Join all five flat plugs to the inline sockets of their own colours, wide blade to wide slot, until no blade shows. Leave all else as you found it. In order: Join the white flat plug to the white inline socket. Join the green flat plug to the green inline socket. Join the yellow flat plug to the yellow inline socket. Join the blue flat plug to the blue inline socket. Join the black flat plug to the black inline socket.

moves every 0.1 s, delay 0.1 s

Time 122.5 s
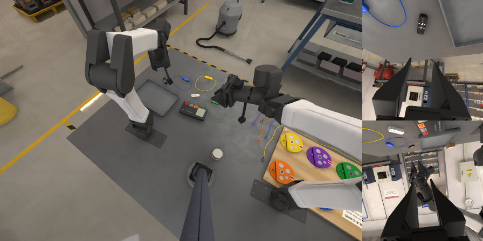C562 R536628349423544547447497415028 L473639403483583553403497474040

L499495494498501500500
hold
hold
hold
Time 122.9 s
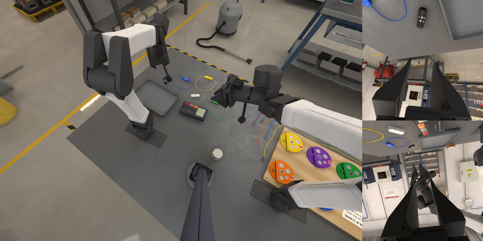C562 R536628349423544547447497415028 L473635402484584552403497474040

hold
hold
hold
hold
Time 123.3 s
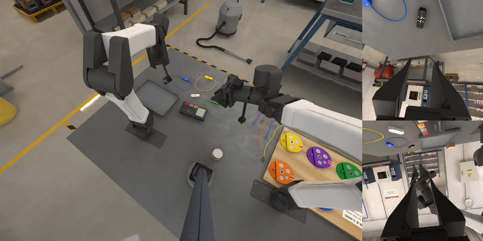C562 R536628349423544547447497415028 L473635402484584552403497474040

hold
hold
hold
